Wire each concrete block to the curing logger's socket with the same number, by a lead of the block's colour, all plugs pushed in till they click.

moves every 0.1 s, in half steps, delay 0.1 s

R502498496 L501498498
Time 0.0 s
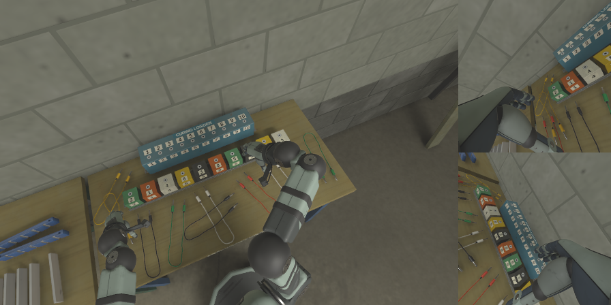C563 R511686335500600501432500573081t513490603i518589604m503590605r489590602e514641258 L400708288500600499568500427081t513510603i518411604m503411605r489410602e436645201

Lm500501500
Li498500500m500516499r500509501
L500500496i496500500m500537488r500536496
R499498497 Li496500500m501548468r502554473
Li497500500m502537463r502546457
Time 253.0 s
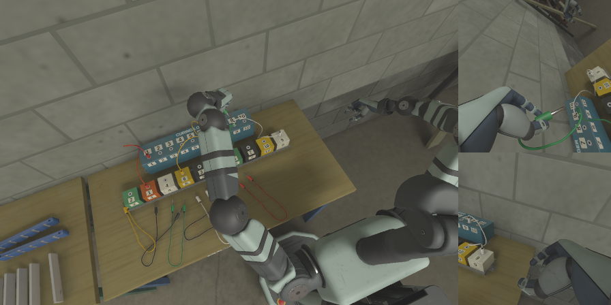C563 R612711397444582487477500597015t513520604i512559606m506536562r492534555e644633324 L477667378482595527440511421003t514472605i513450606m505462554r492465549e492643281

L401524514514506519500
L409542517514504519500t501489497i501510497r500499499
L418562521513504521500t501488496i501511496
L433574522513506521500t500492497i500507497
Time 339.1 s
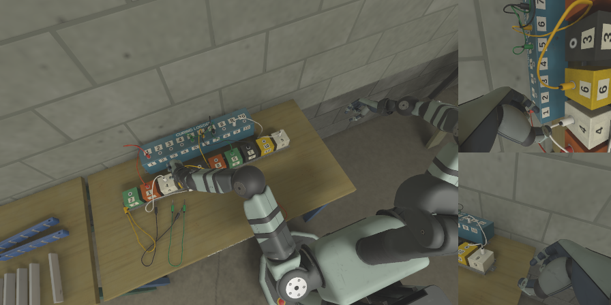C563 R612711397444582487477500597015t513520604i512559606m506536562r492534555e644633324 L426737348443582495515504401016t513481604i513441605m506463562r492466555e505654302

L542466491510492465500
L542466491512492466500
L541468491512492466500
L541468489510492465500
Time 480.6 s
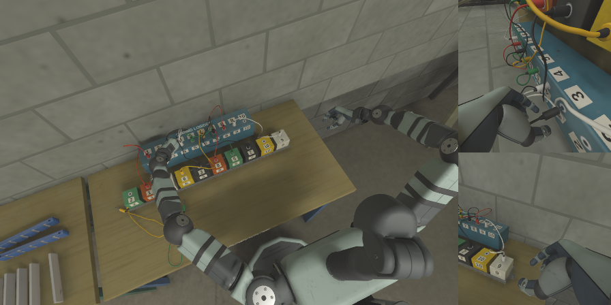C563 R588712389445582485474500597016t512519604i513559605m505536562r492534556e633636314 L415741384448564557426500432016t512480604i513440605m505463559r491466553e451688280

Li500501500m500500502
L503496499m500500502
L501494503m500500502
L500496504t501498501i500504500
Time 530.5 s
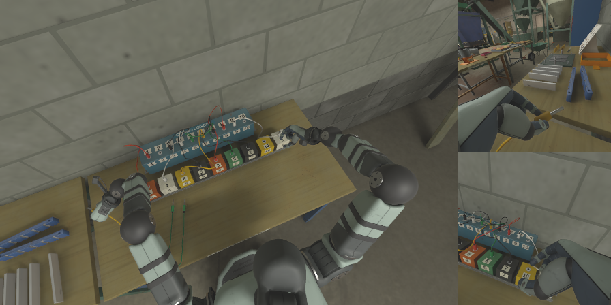C563 R543712369444582486476500597016t512519604i513559605m505536562r492534556e586636294 L355733306440577523536500593003t513472605i513450605m506462552r492463547e427665275

L529522503496526490500e481482477
L536520506494532489500e477482471
L545520507493538486500e474482468
L554518511491546485500e472482463
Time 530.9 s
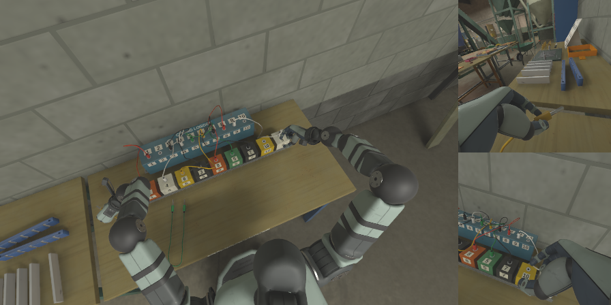C563 R543712369444582486476500597016t512519604i513559605m505536562r492534556e586636294 L362738307452582530554501584003t513472605i513450605m506462552r492463547e423660269

L566514518485558483500e470480457
L575506522482568482500e471482456
L579494524476574484500e473482454
L576484520475572488500e479484461
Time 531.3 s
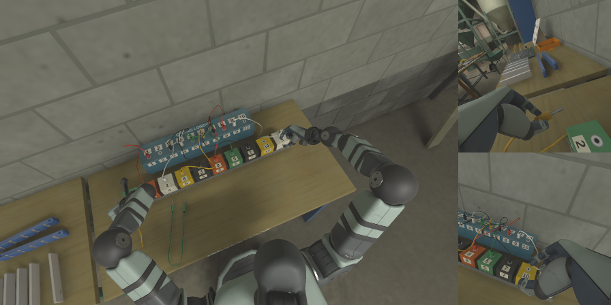C563 R543712369444582486476500597016t512519604i513559605m505536562r492534556e586636294 L380741313481592535588500547003t513472605i513450605m506462552r492463547e417656260

L572476521473570491500t501489496e485484468
L568470519473570493500e492484473
L569462517469572496500e499484476
L566456514467572502500e504482480
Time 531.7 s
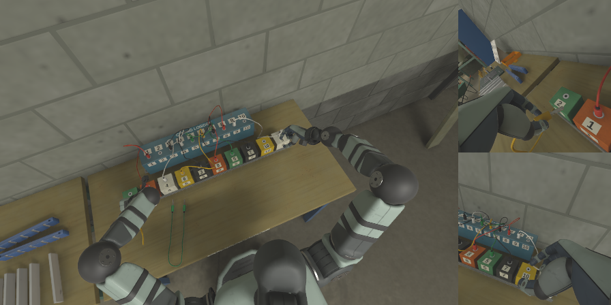C563 R543712369444582486476500597016t512519604i513559605m505536562r492534556e586636294 L395735317501598519600500498003t513471604i513450605m506462552r492463547e415652253

L565448511467574506500e509480484
L562442508469574511500e512476486
L559438505470576516500e515476485
L556432501471578518500e516476483
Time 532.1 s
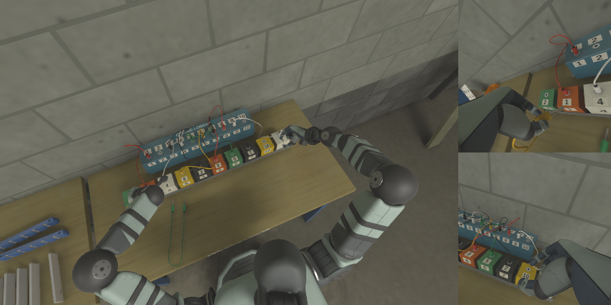C563 R543712369444582486476500597016t512519604i513559605m505536562r492534556e586636294 L407725318499600498588500452003t513471604i513450605m506462552r492463547e417647249

L553428498473578524500e512476477
L548426494479578526500e506478470
L543426490484580528500e499484461
L538426487488578530500e488492454
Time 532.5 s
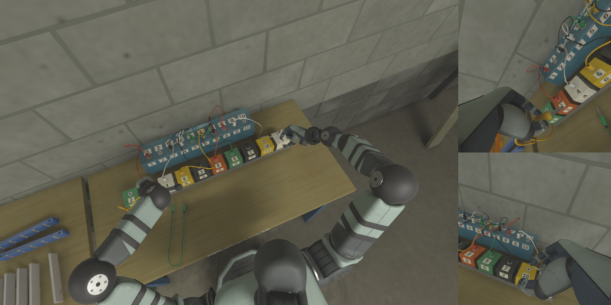C563 R543712369444582486476500597016t512519604i513559605m505536562r492534556e586636294 L418708318474596487542499409003t513471604i513450605m506462552r492463547e418642242

L535426484492576529500e481498451
L529428482496574526500e474506448
L525432480500572526500e468514446
L522436479504566523500e467522448
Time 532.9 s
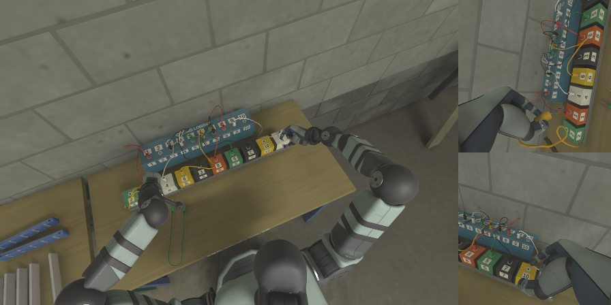C563 R543712369444582486476500597016t512519604i513559605m505536562r492534556e586636294 L424693315452588505489499401003t513471604i513450605m506462552r492463547e413643230

L522436479507564520500e466528451
L521436476508562518500e464532455
L519438475508560518500e467532460
L516440472510556517500e472534467
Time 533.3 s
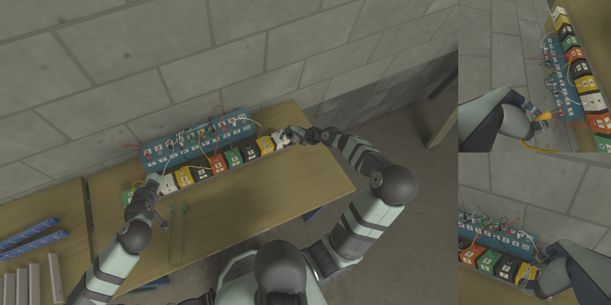C563 R543712369444582486476500597016t512519604i513559605m505536562r492534556e586636294 L428681312449581529451500413003t513471604i513450605m506462552r492463547e406649220

L516440472512552513500e475534470
L515440469511550511500e478530474
L515442469511548509500e484524481
L514442467511546509500e487522484
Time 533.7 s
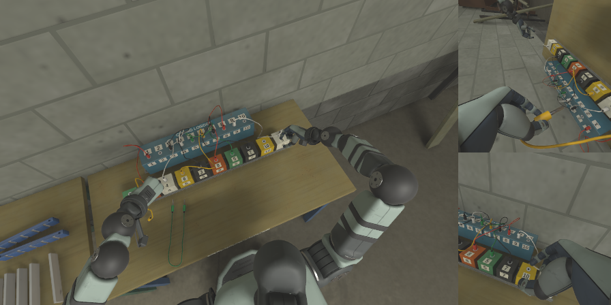C563 R543712369444582486476500597016t512519604i513559605m505536562r492534556e586636294 L431668308457573553422500438003t513471604i513450605m506462552r492463547e402656214

L514444467512542507500e489518489
L512446466511536505500e492514493
L512452466511532505500e496508494
L510458470509526504500e498506495
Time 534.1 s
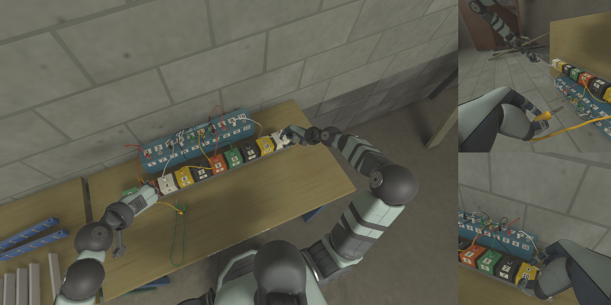C563 R542712369444582486476500597016t512519604i513559605m505536562r492534556e586636294 L434656302472567569407500463003t513471604i513450605m506462552r492463547e400659212

L509464473507522503500e499502497
L507474477506516500500
L507482483504510500500
L504488491502506501500
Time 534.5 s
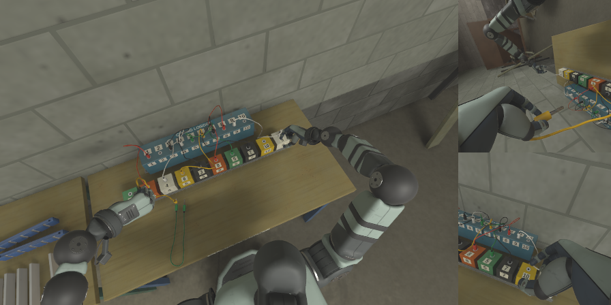C563 R543712369444582486476500597016t512519604i513559605m505536562r492534556e586636294 L436650297482562576403501477003t513471604i513450605m506462552r492463547e400659211

L502494494
hold
hold
hold
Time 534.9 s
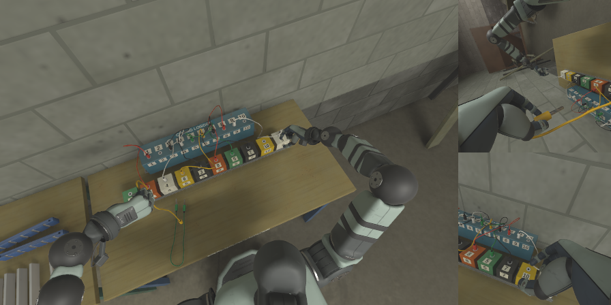C563 R543712369444582486476500597016t512519604i513559605m505536562r492534556e586636294 L436649296484562577402501479003t513471604i513450605m506462552r492463547e400659211

hold
B500495500
B500485500
B500471500
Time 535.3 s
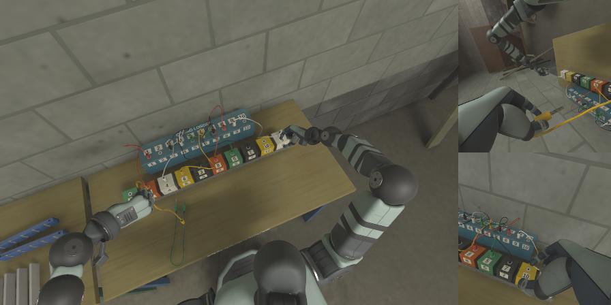C563 R543712370445582486476500597016t512519604i513559605m505536562r492534556e588636295 L436649297484562577402501479003t513471604i513450605m506462552r492463547e402659212

B500458500
B500448500
B500443500
B500441500
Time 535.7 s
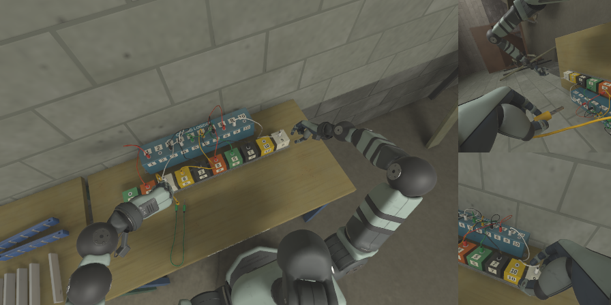C563 R564712378444582486476500597016t512519604i513559605m505536562r492534556e607636303 L458649305483562577402500479003t513471604i513450605m506462552r492463547e421659220

B501444500
B501449500
B500458500
B500470500
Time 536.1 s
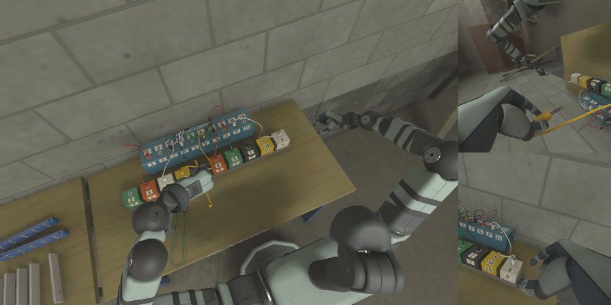C563 R583712386444582486476500597016t512519604i513559605m505536562r492534556e627636311 L476649313483562577402500478003t513471604i513450605m506462552r492463547e441659228

B500484500
hold
hold
hold
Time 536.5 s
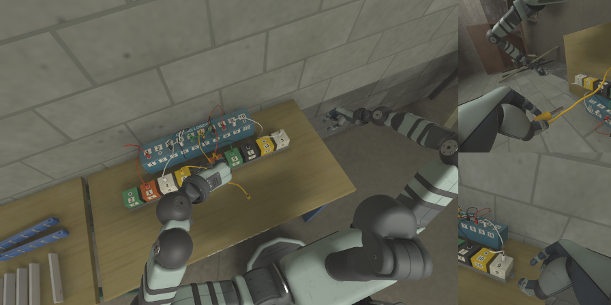C563 R588712388444582486476500597016t512519604i513559605m505536562r492534556e630636312 L482649315483562577402500478003t513471604i513450605m506462552r492463547e445659229

hold
hold
hold
hold
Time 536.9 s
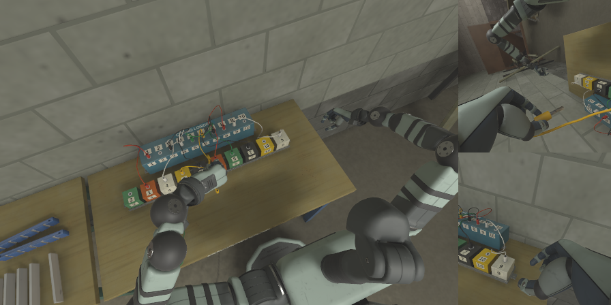C563 R588712388444582486476500597016t512519604i513559605m505536562r492534556e631636313 L481649315483562577402500478003t513471604i513450605m506462552r492463547e445659229

hold
hold
hold
hold
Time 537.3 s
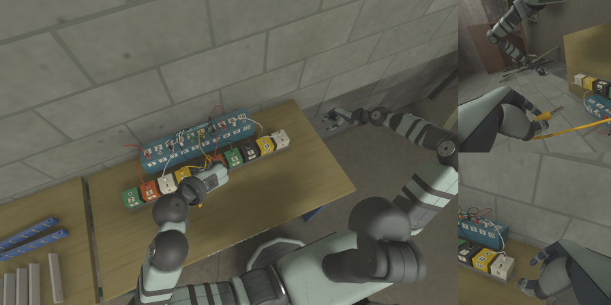C563 R587712388445582486476500597016t512519604i513559605m505536562r492534556e631636313 L481649315483562577402501478003t513471604i513450605m506462552r492463547e445659229

L530506499
L558518500
L580534505
L589550510
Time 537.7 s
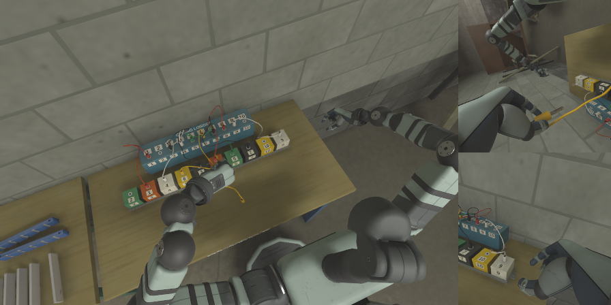C563 R588712388445582486476500597016t512519604i513559605m505536562r492534556e631636313 L489651315483562577402500478003t513471604i513450605m506462552r492463547e445659230

L580568520
L565582526t501487496i502511496
L543592533t501485495i503514495
L530598538t501483494i503516494
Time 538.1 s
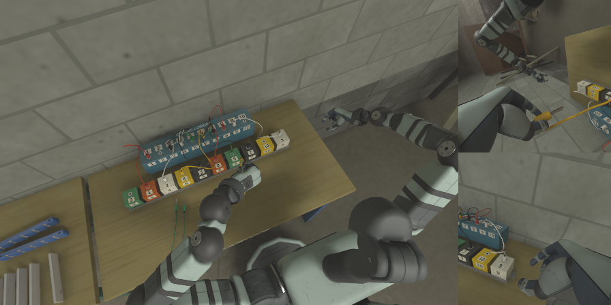C563 R588712388444582486476500597016t512519604i513559605m505536562r492534556e631636313 L505669321483562577402500478002t513471604i514450605m506462552r492463547e444660235

L520594545t501485495i502514495e490520546
L517592554t501490497i500509497
L518586566
L522576574
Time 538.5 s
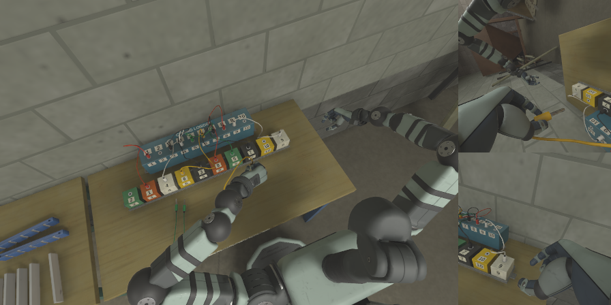C563 R588712388445582486476500597016t512519604i513559605m505536562r492534556e631636313 L509687331484562577402501478002t513471604i513450605m506462552r492463547e443663246

L525566582t502488496i502512496
L525558588t502485495i503514495
L526552590t502483494i503516494
L527548593t503481492i503518492e530522590
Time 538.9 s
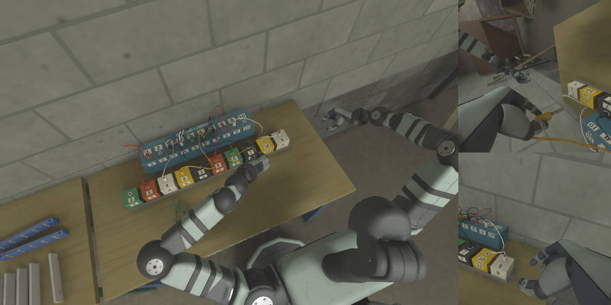C563 R588712388444582486476500597016t512519604i513559605m505536562r492534556e631636312 L514701349483562577402500479002t513471604i514450605m506462552r492463547e447665264

L529542594t503479491i503520491e535526588
L528540596t503479491i502521490
L526542595
L527548593
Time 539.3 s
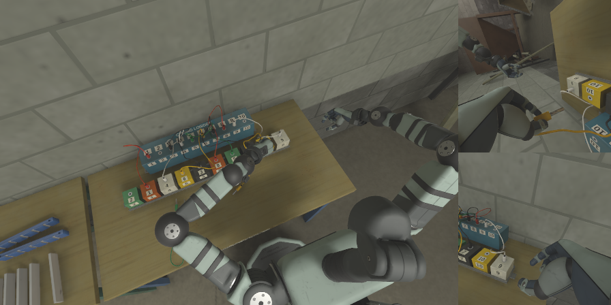C563 R588712388444582486476500597016t512519604i513559605m505536562r492534556e631636312 L521712372483562576402500479002t513470604i514450605m506462552r492463547e456669282

L526556589
L523564581
L519574570e543558554
L513582557
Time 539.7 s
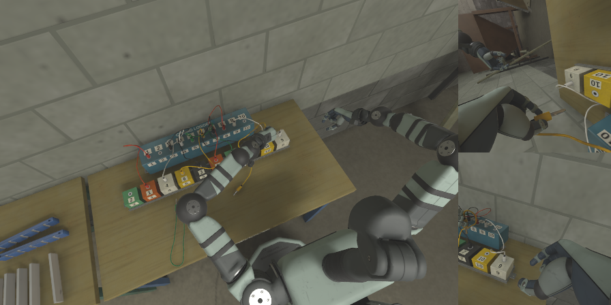C563 R588712388444582486476500597016t512519604i513559605m505536562r492534556e631636312 L525724389483562577402500479001t513470604i515450605m506462552r492463547e466678296

L508586538
L505582519t505479491
L502564505t504482493i501518493
L500546500t504488496i500511496
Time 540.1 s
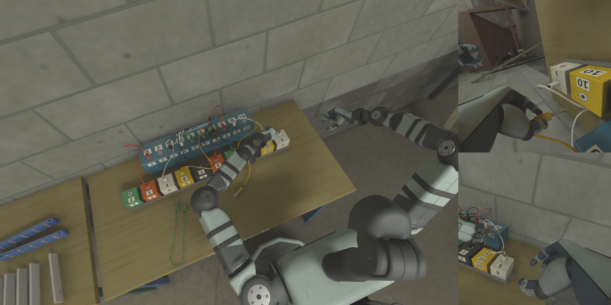C563 R588712388444582486476500597016t512519604i513559605m505536562r492534556e631636312 L527742396483562577402500479001t513470604i515450605m506462552r492463547e471689301

L499524497t503491497i500509497
L499508497501500498500
hold
Lt500490497
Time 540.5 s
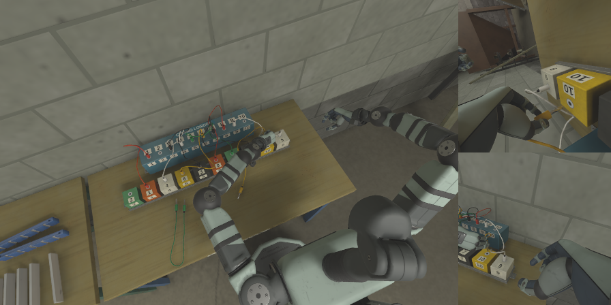C563 R588712388444582486476500597016t512519604i513559605m505536562r492534556e631636312 L527747396484562577402501479002t515471604i513450605m506462552r492463547e471691301

hold
hold
L497496497
hold
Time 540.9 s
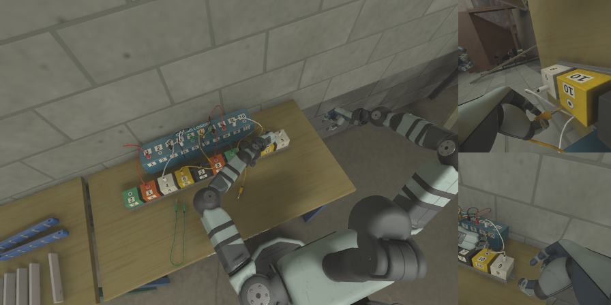C563 R588712388444582486476500597016t512519604i513559605m505536562r492534556e631636312 L527747396484562577402501479003t515471604i513450605m506462552r492463547e471691301

L497496497
hold
hold
hold
L503504497494500508500e516496509
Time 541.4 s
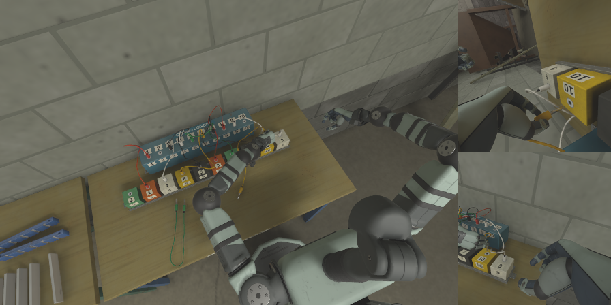C563 R588712388444582486476500597016t512519604i513559605m505536562r492534556e631636312 L527747396483562577402500479003t515471604i513450605m506462552r492463547e471691301

L507510494491500518500
L509510495492500514500
L502510496t500490497
L497510497
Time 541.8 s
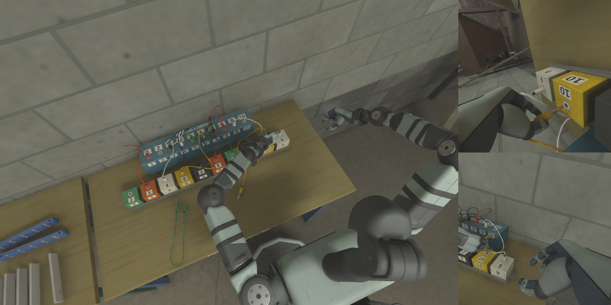C563 R588712388444582486476500597016t512519604i513559605m505536562r492534556e631636312 L528749396478564574403491479003t514471604i513450605m506462552r492463547e475689303

L497510497
L499510497
L499508497
hold
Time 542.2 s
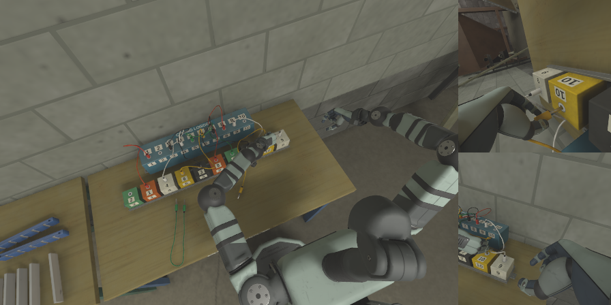C563 R588712388444582486476500597016t512519604i513559605m505536562r492534556e631636312 L528751396478564574403491479003t514471604i513450605m506462552r492463547e475690303

hold
hold
L498500495504500500500t499491497
L498502495507500499500
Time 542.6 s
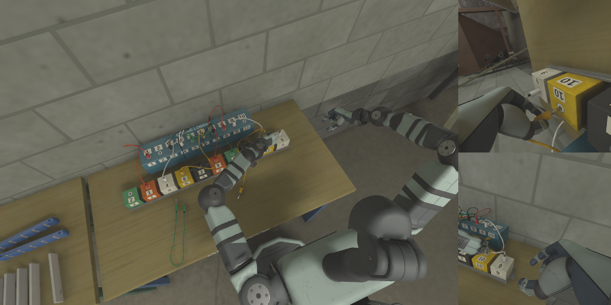C563 R588712388444582486476500597016t512519604i513559605m505536562r492534556e631636312 L528751396478563574403492479003t514471604i513450605m506462552r492463547e475690303

L498508495505500498500
L499512497
L499516497e500520500
L499516497
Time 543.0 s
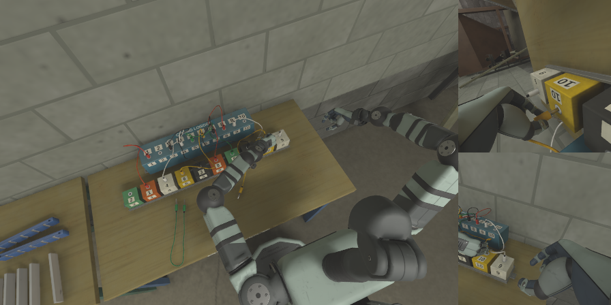C563 R588712388444582486476500597016t512519604i513559605m505536562r492534556e631636312 L528754396479562576403493479003t513471604i513450605m506462552r492463547e474693303

L498516495t501489496i502511496
L498514495t501487495i502513495
L497510497t502486495i503515494
L497508497t502484494i503517493
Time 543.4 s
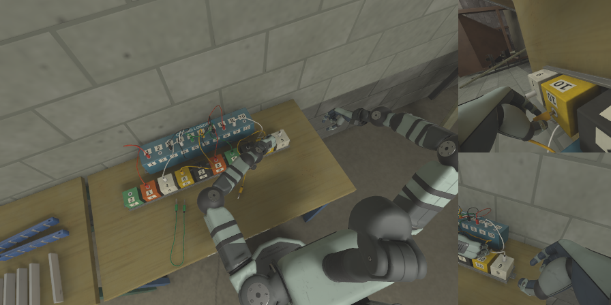C563 R588712388444582486476500597016t512519604i513559605m505536562r492534556e631636312 L528755395479562576403493479002t512471604i513450605m506462552r492463547e474695303

Lt503482493i504518492
Lt503481493i504519492
Lt502486495i501514495
L495502496t501495499i495505499
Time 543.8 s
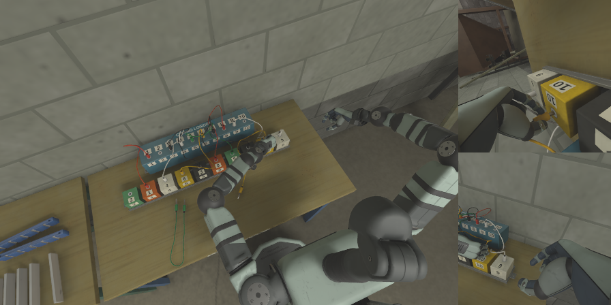C563 R588712388444582486476500597016t512519604i513559605m505536562r492534556e631636312 L528756395479562576403493479001t510471604i515451605m506462552r492463547e474695303

L496494498t502500500i499498500
Lt502501500i499499500
L498490499501500498500t501501500i499499500
L500474504499500491500t501501500i499499500
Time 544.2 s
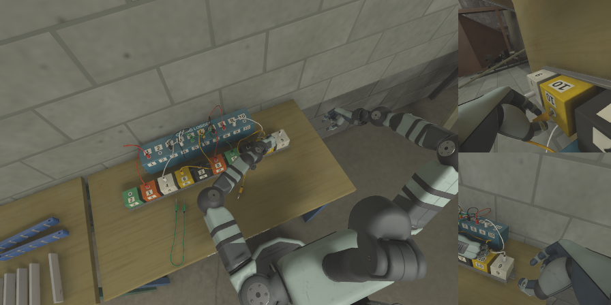C563 R588712388444582486476500597016t512519604i513559605m505536562r492534556e631636312 L528755395479562576403493479004t512472604i514448605m506462552r492463547e474694303

L501460509497500486500t501497499i500503499m499501510r500503509
L500468506498500488500t501492498i501508498m499501508r500503507
Lt501488497i501511497m500501504r500501503
Lt501489496i502511496m500500497r500500498
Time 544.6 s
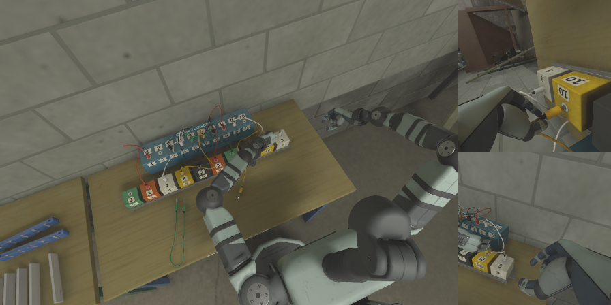C563 R588712388444582486476500597016t512519604i513559605m505536562r492534556e631636312 L528750397484564575402500479000t513468603i514454604m505463559r492466552e473693303

L500500496t501493498i501506498m500500497
Li501505498m500500497r500500498
Lt500494498m500500498r500500498
L499500497m500500498
L499502497m500500498r500499498
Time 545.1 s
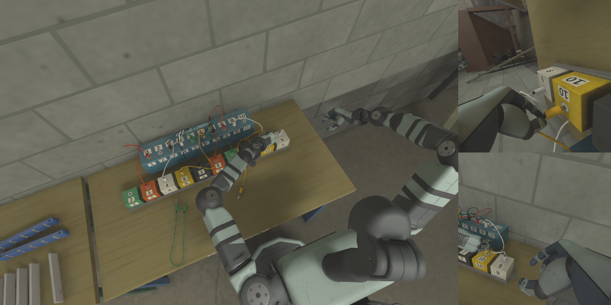C563 R588712388444582486476500597016t512519604i513559605m505536562r492534556e631636312 L528750397484564575402500479000t513467603i514453604m505463555r492466549e473693303

L500512496
L500520494t501493498i501507498m500499498
L499530493t502491497i502509497r500499499
L499536491t503489496i502511496
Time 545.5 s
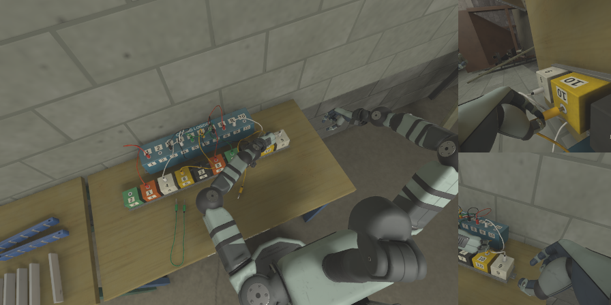C563 R588712388444582486476500597016t512519604i513559605m505536562r492534556e631636312 L528752397484563576402501479000t510467603i514453604m505462553r492465548e473694303

L498544488t504486495i502513494
L498550488t505484494i503514494e502532501
L498544488t505482493i503516492
L497544486
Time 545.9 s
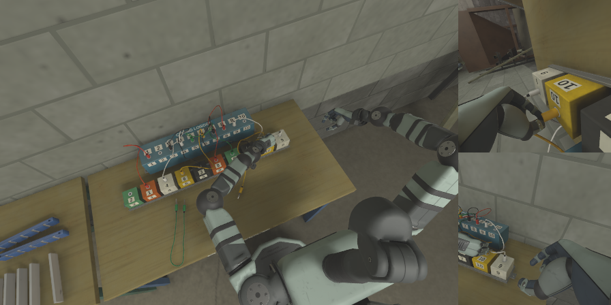C563 R588712388444582486476500597016t512519604i513559605m505536562r492534556e631636313 L528754397484562577402502478000t509468604i516455604m505462553r492464547e473697302

L497550486t505481492
hold
L497534492
L497518497
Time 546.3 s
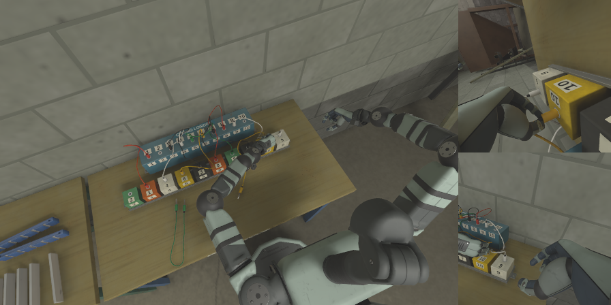C563 R588712387444582486476500597016t512519604i513559605m505536562r492534556e631636313 L528755396484562577402502478000t508468603i515455604m505462553r492464547e473697303

L496506498
L498496499
L499494497
hold
